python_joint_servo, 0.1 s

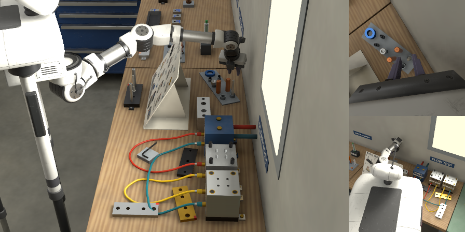R joints -28 104 111 52 90 75 -74, 978 111 142, 28 32 -91, 76 -65 0, 28. Torso joints 663. Base. Camera 157 -1522 1230, 25 77 -59, 95 -32 -1
arm.servo_j([-0.481, 1.821, 1.933, 0.902, 1.569, 1.313, -1.293])
arm.gripper.move(0.028)
torso.move(0.663)
base.move(0.000, 0.000, 0.000)

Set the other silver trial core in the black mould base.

arm.servo_j([-0.476, 1.836, 1.965, 0.902, 1.537, 1.299, -1.292])
